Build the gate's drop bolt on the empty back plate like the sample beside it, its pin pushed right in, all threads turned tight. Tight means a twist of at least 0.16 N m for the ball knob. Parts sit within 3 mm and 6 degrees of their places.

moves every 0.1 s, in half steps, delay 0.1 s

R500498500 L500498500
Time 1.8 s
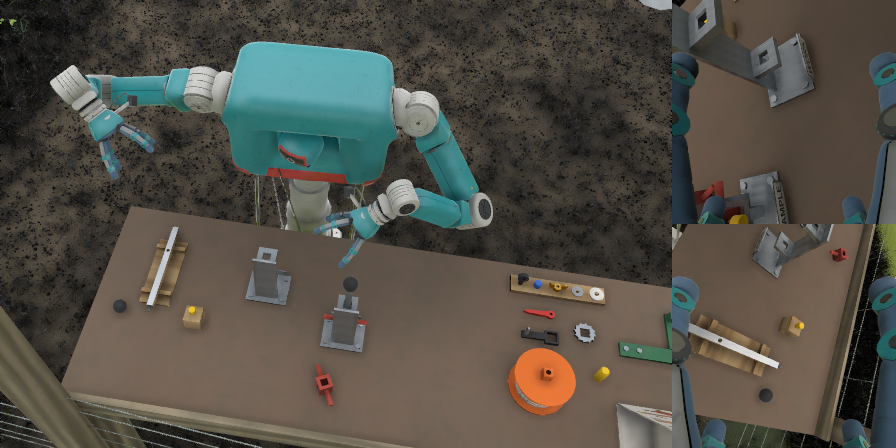C556 R396823515559568457457482412126t500427623i572500623m500572623r428500623e360840586 L522868487427565482479504598126t500573623i573500623m500427623r427500623e615875518

L500498502
L497496504502502500500
L495496507504504503500
L492496511508504503500e501496496
L489494514509506506500e503494494
L487490518511510506500e502492490
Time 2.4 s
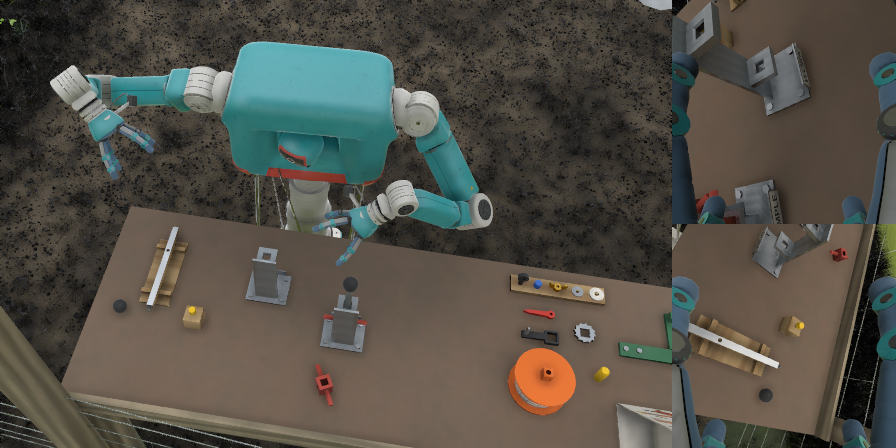C556 R396824515559568457457482412126t500427623i572500623m500572623r428500623e360840586 L520867488425565486482500598126t500573623i573500623m500427623r427500623e615874517

L482488521515512507500e501492486
L481486525519514510500e499490486
R500498502 L480484529523514510500e501490486
L480480531526514511500e499486482
L480474533528516511500e499486482
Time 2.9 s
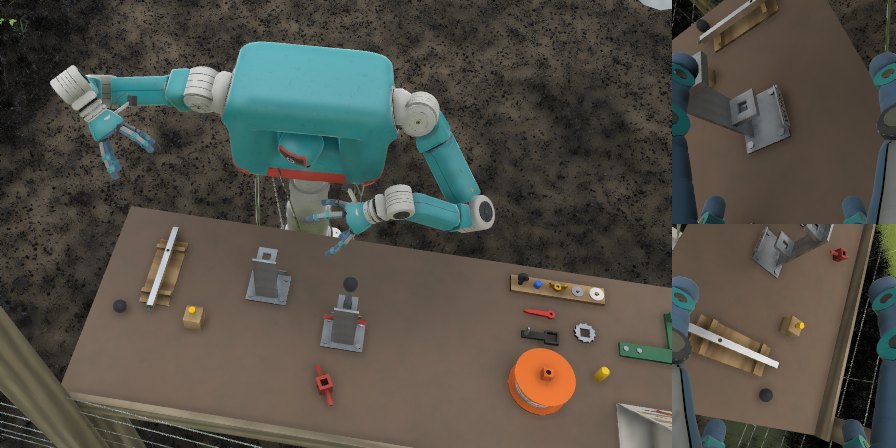C556 R396823515559568457457482412126t500427623i572500623m500572623r428500623e360840586 L515864495419559506494482598126t500573623i573500623m500427623r427500623e615872513

L480470533532516514500e500484480
L481464535536516515500e500482478
L484458534538514513500e500480478
L484452530543514512500e498478477
L485448524546512513500e498476475
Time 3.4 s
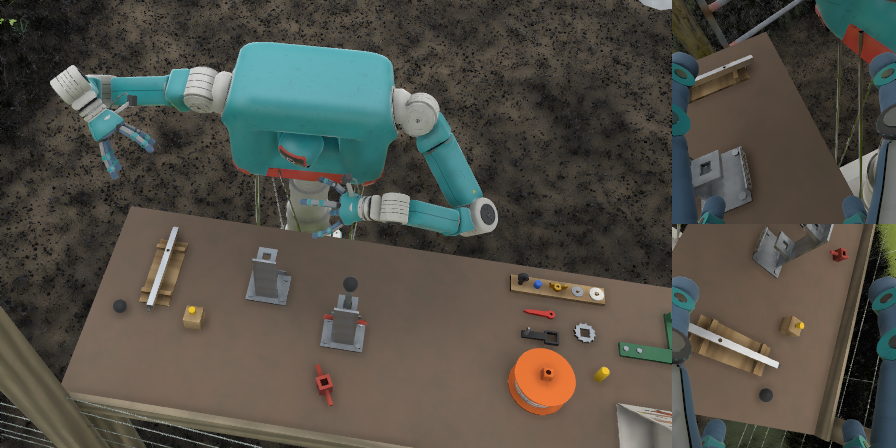C556 R396823515559568457457482412126t500427623i572500623m500572623r428500623e360840586 L510854505416542534511452587126t500573623i573500623m500427623r427500623e615867507

L489440518548512513500e498476475
L490434510553510512500e498474475
L489430502555508510500e496472475
L489428492557504509500e496472475
L489424480560502507500e498470475
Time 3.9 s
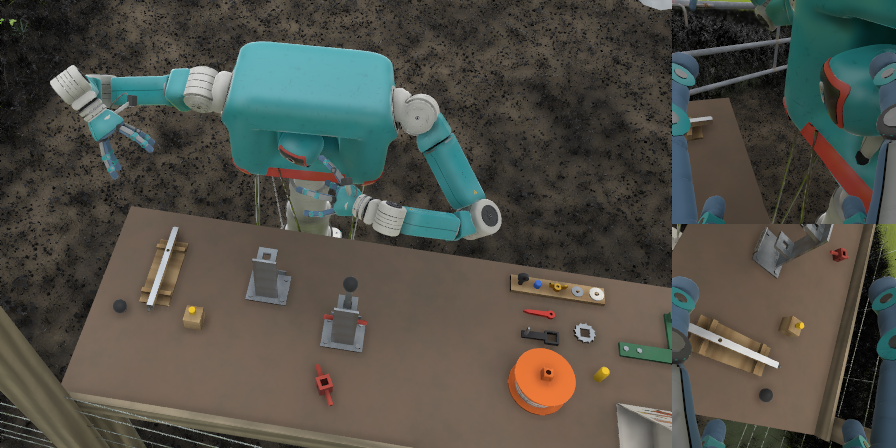C556 R396823515559568457457482412126t500427623i572500623m500572623r428500623e360840586 L507837508417511555524419553126t500573623i573500623m500427623r427500623e614860500

L489424470564500506500e498468475
L488424457564498506500e498466477
L486426445564496504500e496466477
L486430432567494500500e496464477
L486438422567492498500e498464479
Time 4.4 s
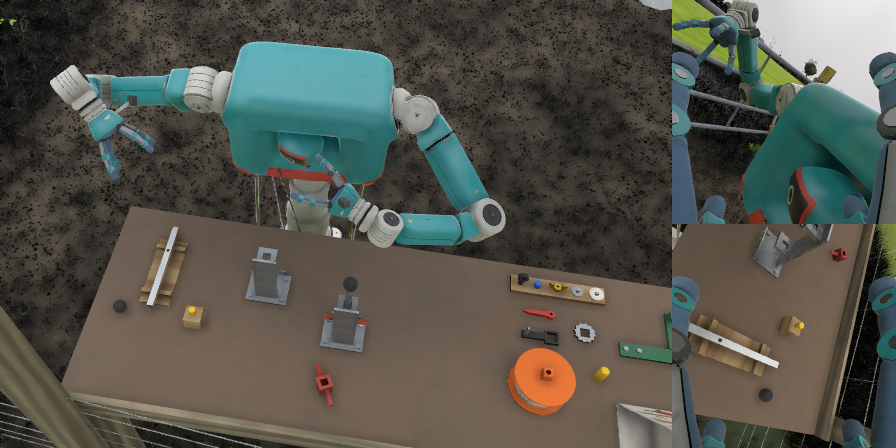C556 R396824515559568457457482412126t500427623i572500623m500572623r428500623e360840586 L503816496416476549527404499126t500573623i573500623m500427623r427500623e613850494

L487444414567490498500e497464481
L486450408568488496500e497464483
L488460402568486494500e495462483
L490468399568486494500e497462485
L495476397566486494500e498464487
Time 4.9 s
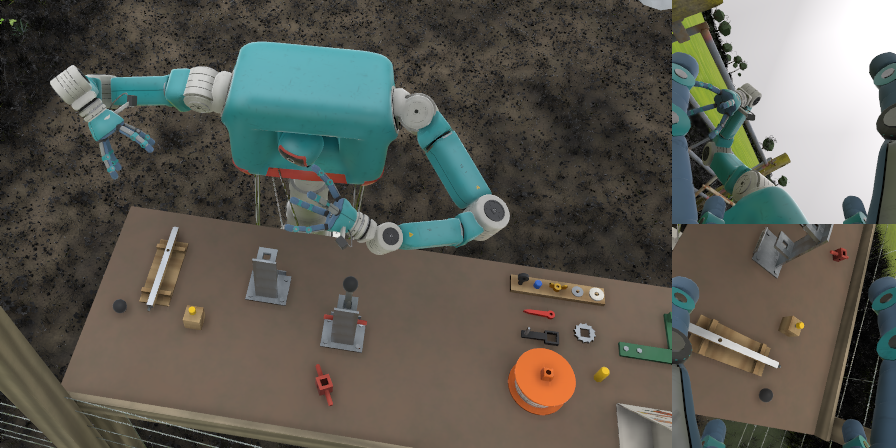C556 R396824515559568457457482412126t500427623i572500623m500572623r428500623e360840586 L499803470411458518526421445126t500573623i573500623m500427623r427500623e613840488

L496484400564486495500e498462487
L500492402564486495500e498464489
L503498405562486493500e499466492
L506502412560486493500e496466491
L509506418558486494500e499466494
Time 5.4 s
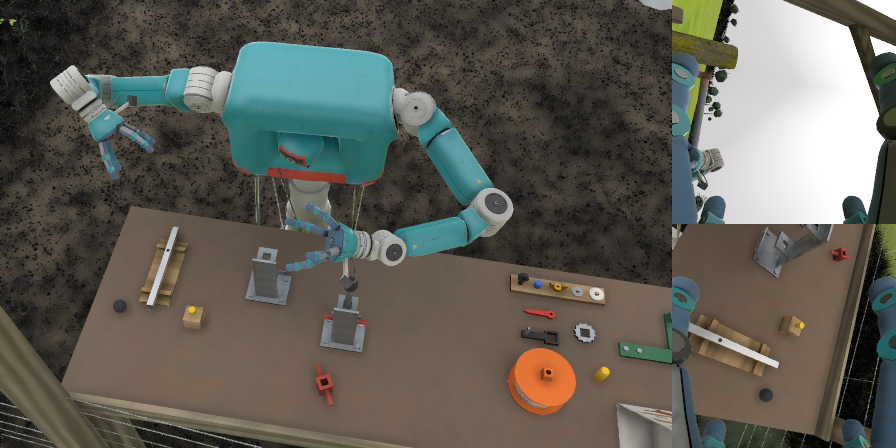C556 R396824515559568457457482412126t500427623i572500623m500572623r428500623e360840586 L499801442409463482532463413126t500573623i573500623m500427623r427500623e612829485

L512508425556488496500e497464493
L515510432553490498500e499470496
L517510440551490499500e500472498
L518510448547490499500e498472498
L516508456545492500500e498474498
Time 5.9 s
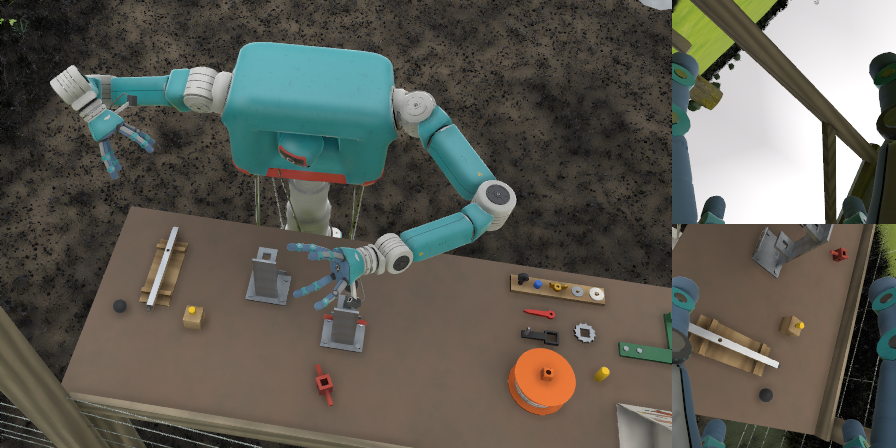C556 R396823515559568457457482412126t500427623i572500623m500572623r428500623e360840586 L502805423411481459540508409126t500573623i573500623m500427623r427500623e611820483

Re500502502 L517508462542492502500e498478498
Re500500502 L516506466538492501500e498478500
L515504472534494502500e498480498
Re500498502 L514502478530496502500e500480500
Re499500504 L513502482528496503500e500480500
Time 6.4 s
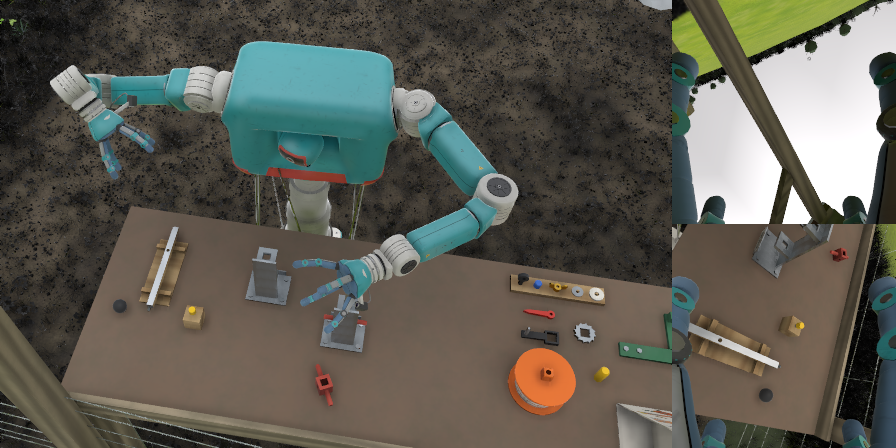C556 R396823515559568457457482412126t500427623i572500623m500572623r428500623e360840586 L507808413414497449545540420126t500573623i573500623m500427623r427500623e611813483

Re499500504 L511500486524498502500e500482500
L510498490520498502500
L507496493518498503500
L507496495514498503500
L505496497510500502500
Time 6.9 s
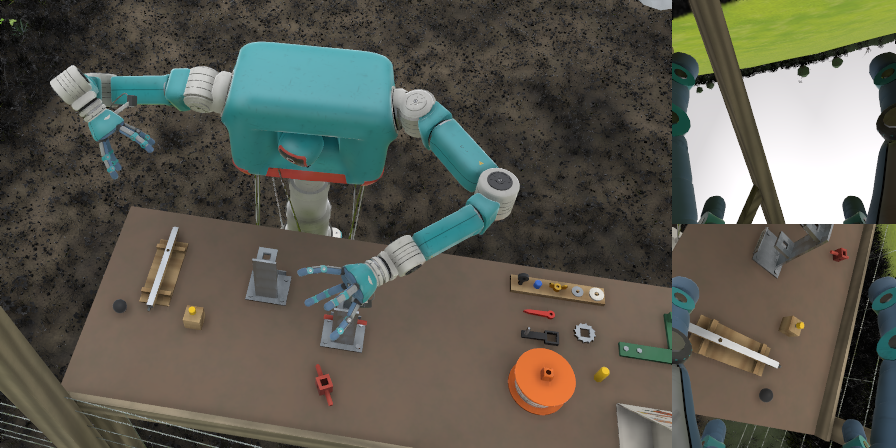C556 R396824515559568457457482412126t500427623i572500623m500572623r428500623e360839587 L509809410415506448546556431126t500573623i573500623m500427623r427500623e611809483

L504496499506500501500
L502498500
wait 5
L500496502
hold
L500496502
hold
hold
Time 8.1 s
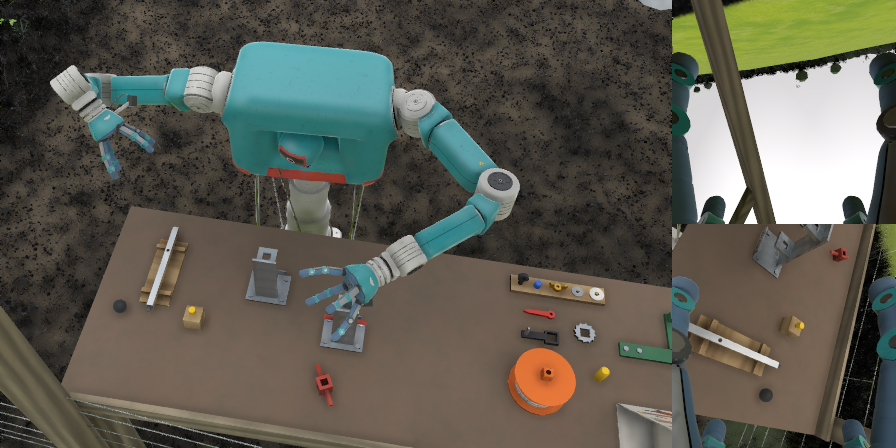C556 R396824515559568457457482412126t500427623i572500623m500572623r428500623e360840587 L510808409415507448546559433126t500573623i573500623m500427623r427500623e611809483

L504508503503500496500
L508526501506502491500t500496500i496500500m500504500r504500500
L512550502511502484500t500488500i488500500m500512500r512500500e506506503
Re501506494 L518574501517504477500t500488500i488500500m500512500r512500500e503504505
L522590502520506469500t500490500i489500500m500511500r511500500
L524602500521506465500t500493500i489500500m500511500r511500500
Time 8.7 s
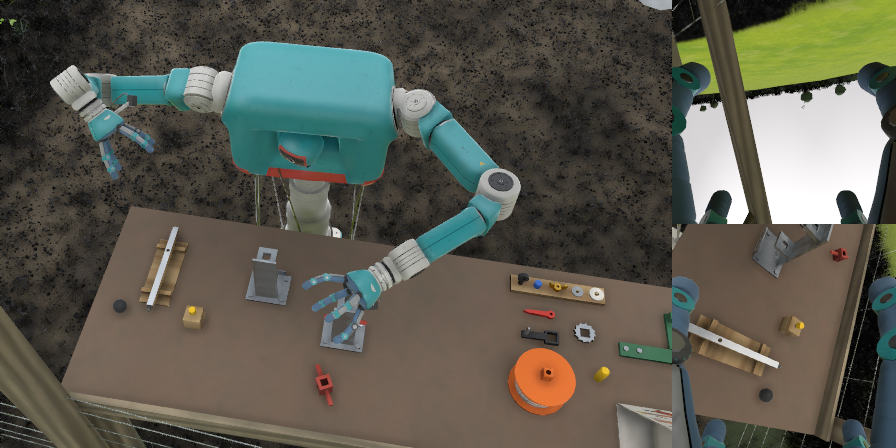C556 R396823515559568457457482412126t500427623i572500623m500572623r428500623e360840586 L512819409416521450551558437113t500563623i563500624m500437624r437500624e612810484

L524604500521506465500t500495500i489500500m500511500r511500500
L524606500523506466500t500495500i489500500m500511500r511500500e485508491
L524606500523506466500t500495500i489500500m500511500r511500500
L524604500523504466500t500493500i490500500m500510500r510500500
L524606500523504464500t500492500i496500500m500504500r504500500
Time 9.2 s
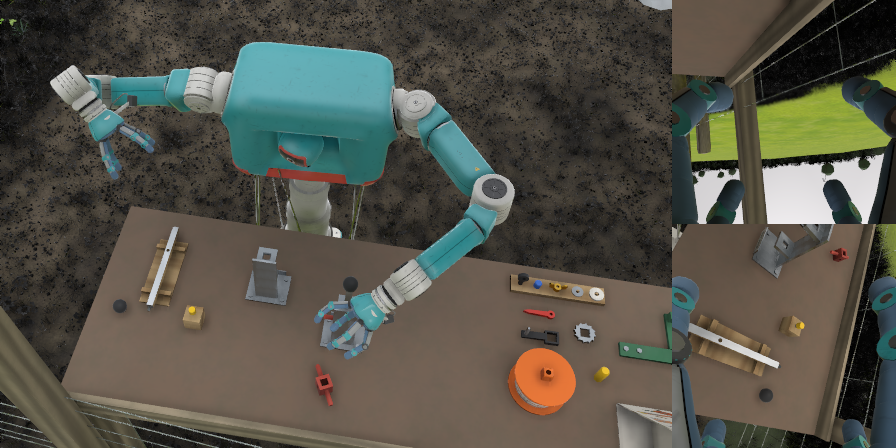C556 R396824515559568457457482412126t500427623i572500623m500572623r428500623e360840586 L519849410425555463566551445089t500554624i548500623m500452623r452500623e609813482

L524606500523506464500t500491500i495500500m500505500r505500500e455514480
L522604500521506465500t500491500
L520598500518504469500t500495499i486500497m500514497r514500497
L516588501515504474500t500498500i499500500m500501500r501500500
L512570502511502482500t500499500i501500500m500499500r499500500
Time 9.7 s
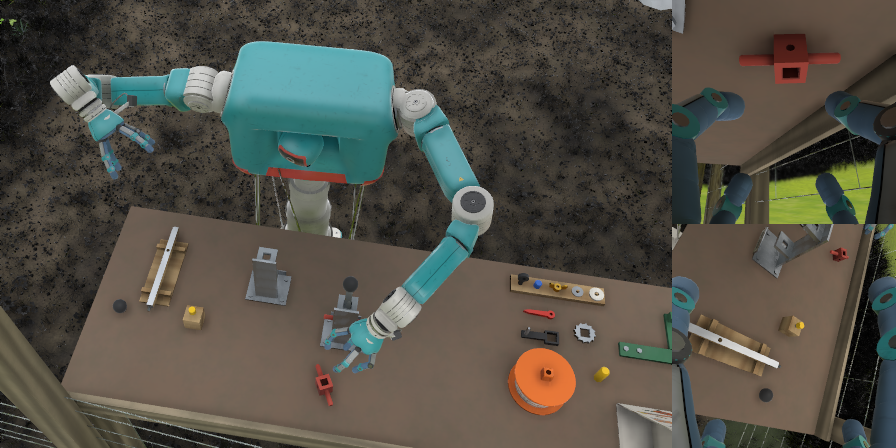C556 R396824515559568457457482412126t500427623i572500623m500572623r428500623e360840586 L526879410446582480578539450068t500542623i540500623m500460623r460500623e597819477

L508548501506502489500t500499500
L504524501
L500508502
hold
hold
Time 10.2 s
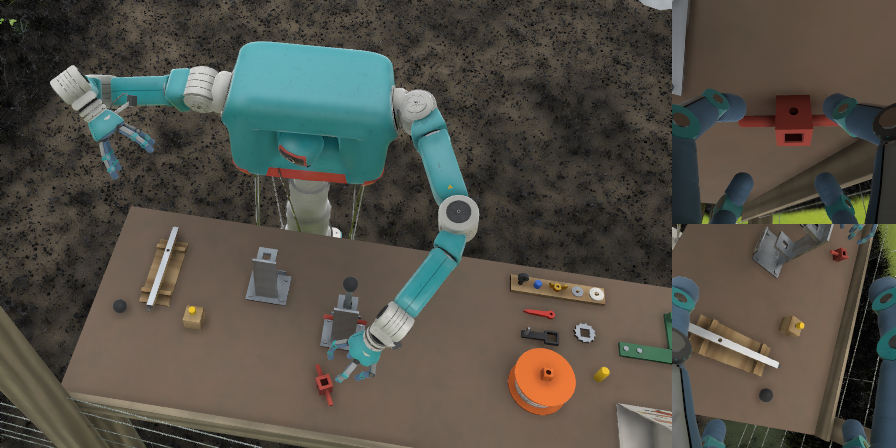C556 R396824515559568457457482412126t500427623i572500623m500572623r428500623e360840586 L528891410454587485580534451068t500541623i540500623m500460623r460500623e592825476

L500496500
hold
L500498500
L498504500502498500500
L496512497
L491522494500498500500
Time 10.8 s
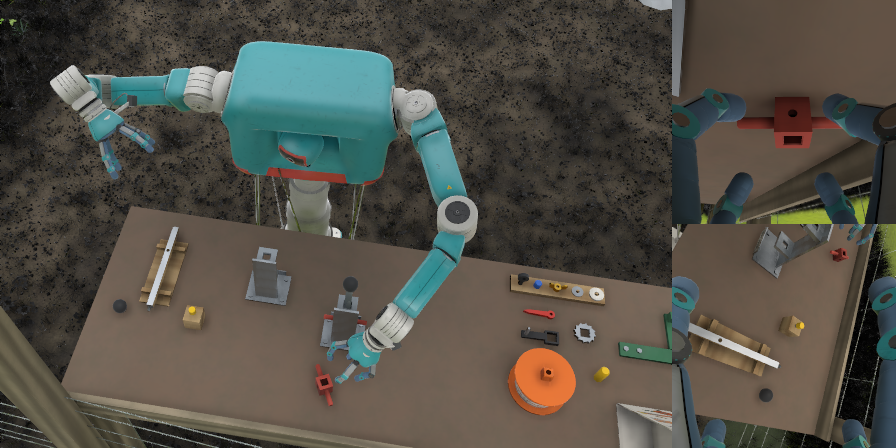C556 R396824515559568457457482412126t500427623i572500623m500572623r428500623e360840586 L527892410454587486580535452068t500541623i540500623m500460623r460500623e591825476

L488532490
L486534489500498500500
L483534493
L485528495
L489520496i499500500m500501500r501500500
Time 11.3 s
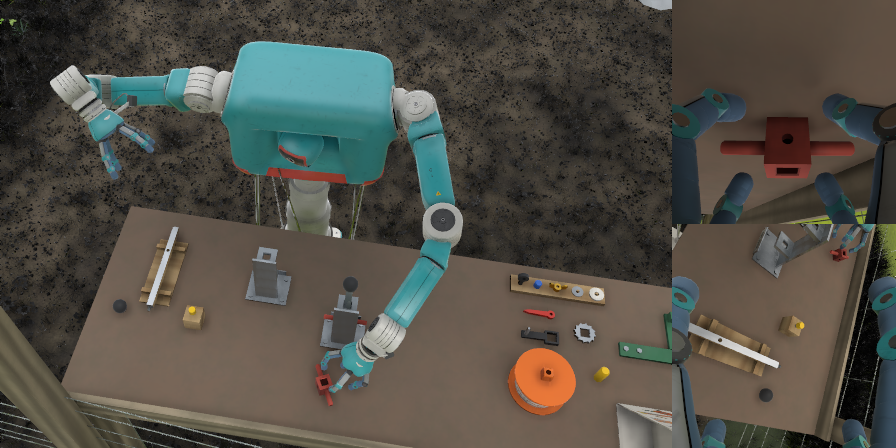C556 R396824515559568457457482412126t500427623i572500623m500572623r428500623e360840586 L524901407454587485581535453068t500541623i540500623m500460623r460500623e583832475

L492512499t500495499i492500499m500508499r508500499
L496506499t500498500i498500500m500501500r502500500
L498502500t500493499i491500498m500509498r509500498
Lt500501500i502500500m500498500r498500500
hold
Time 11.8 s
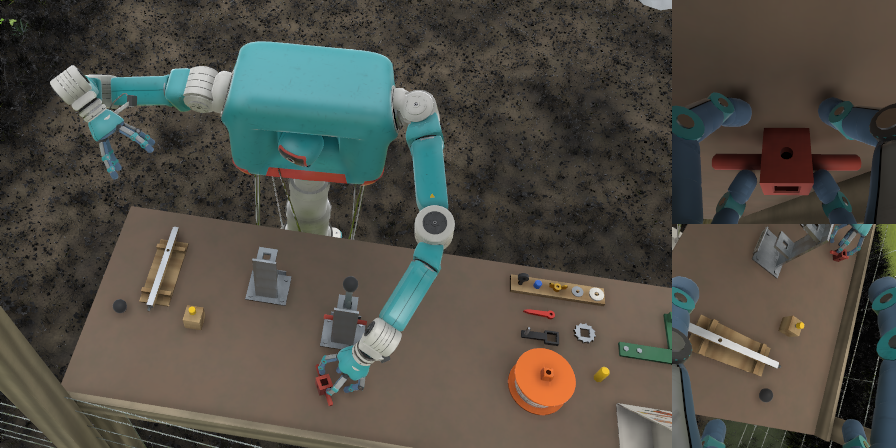C556 R396824515559568457457482412126t500427623i572500623m500572623r428500623e360840586 L522904407454587485581535453058t500536623i535500622m500465622r465500622e579835476

Lt500497501i498500501m500502501r498500501
Lt500489501i493500501m500508501
Lt500497500i495500500m500505500r506500500
Lt500485495i478500492m500522492r525500492
Lt500496500i495500500m500505500r505500500
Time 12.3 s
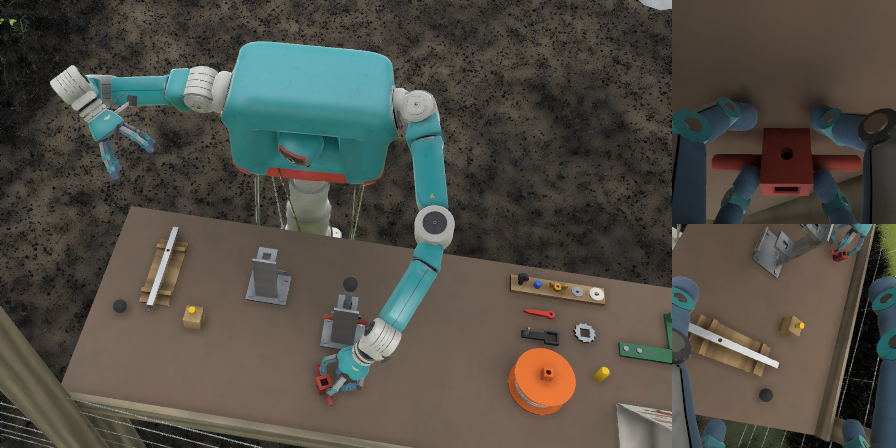C556 R396824515559568457457482412126t500427623i572500623m500572623r428500623e360840586 L522904407454587485581535453049t500531623i531500623m500469623r465500623e579835476

Lt500494499i493500498m500509498r508500498
Lt500487495i483500493m500526489r525500490
Lt500475485i467500478m500540474r540500476
Lt500480489i473500483m500536478r537500480
Lt500513506i517500508m500500501r505500501
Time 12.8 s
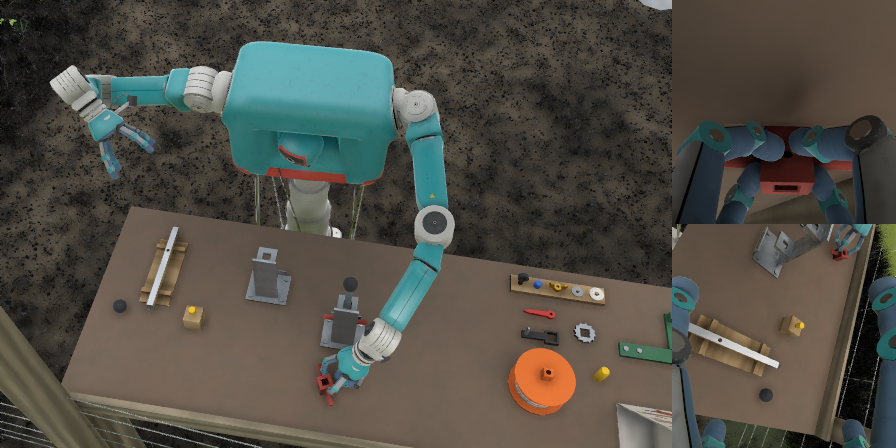C556 R396824515559568457457482412126t500427623i572500623m500572623r428500623e360840586 L522904407454587485581535453022t500509614i503500611m500474622r469500622e579835476

Li525500513r506500501
Lm500499501r507500501
Lr510500500
Lm500502500r511500498
Lm500503500r511500498
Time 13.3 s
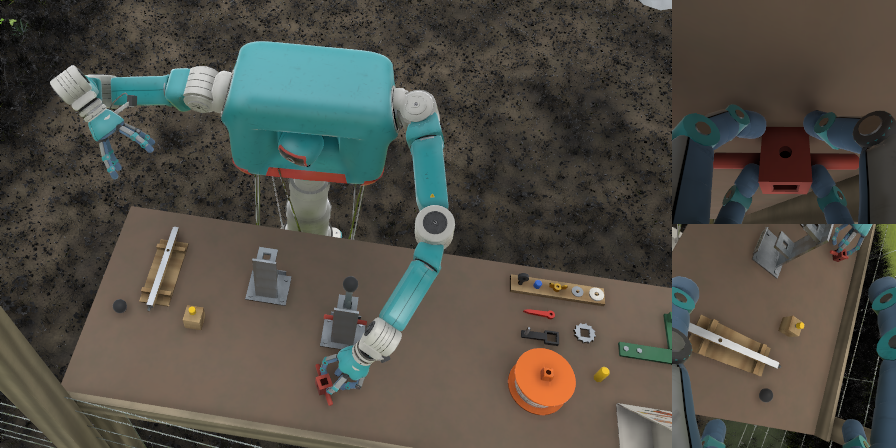C556 R396824515559568457457482412126t500427623i572500623m500572623r428500623e360840586 L522904407454587485581535453043t500526623i525500623m500470624r468500625e579835476

L502496500500498500500m500505499r511500497e502492498
L502490500m500506499r511500497
L502480500m500508498
L498462502m500509498r511500496
L496444501m500510497
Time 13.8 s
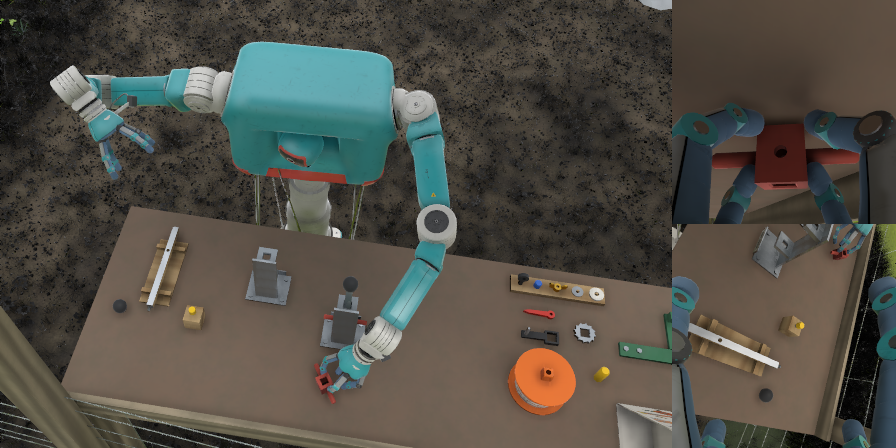C556 R396824515559568457457482412126t500427623i572500623m500572623r428500623e360840586 L522902407454588485581535453045t500527623i526500623m500468625r472500624e580833475

L492428501m500511497
L488416500m500512496r510500495
L482406501m500513496r510500496e505442495
L477400504m500514495
L474394509m500515495r511500496
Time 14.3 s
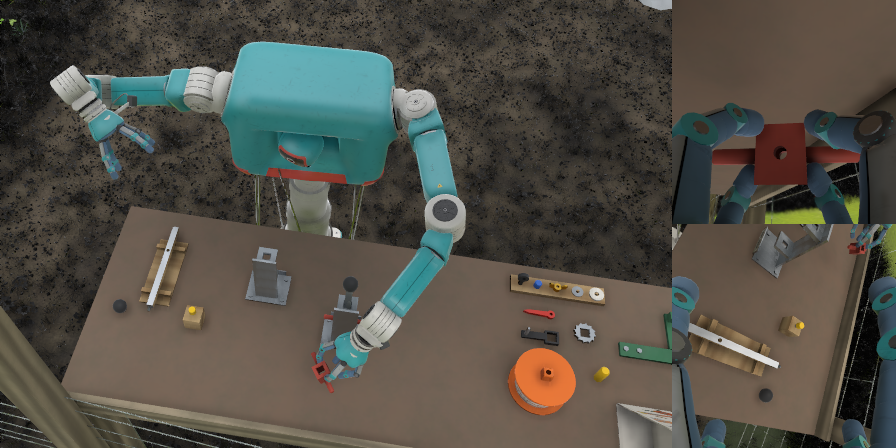C556 R396824515559568457457482412126t500427623i572500623m500572623r428500623e360840586 L519882406454587485581535453045t500527623i526500623m500468624r472500623e583822474

L473396515m500515495
L470398521m500516495
L468402529e501436506
L466404539m500517494r513500495
L469410549m500518494
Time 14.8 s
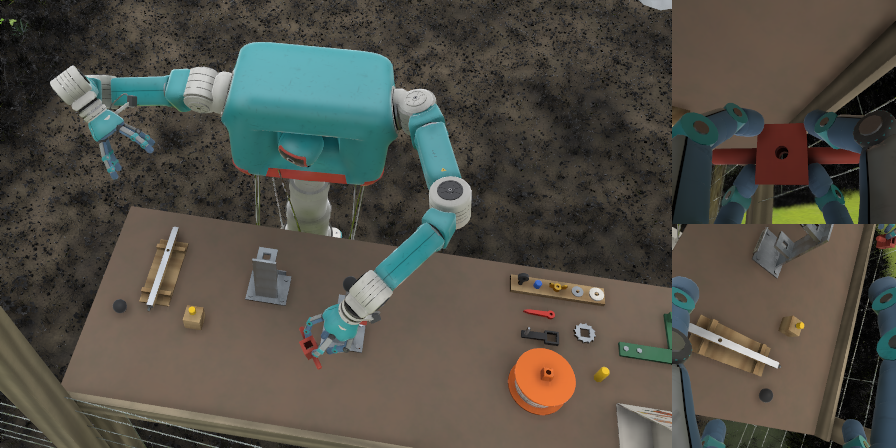C556 R396824515559568457457482412126t500427623i572500623m500572623r428500623e360840586 L511855412454587485581535453044t500527623i526500623m500469624r471500623e583806474

L467420559500498500500
L465428569498496500500m500519493r514500495
L461442578498490500500
L462454583498484500500m500519493r515500495e507440520
L465470581498478500500m500519493r516500495e500442520
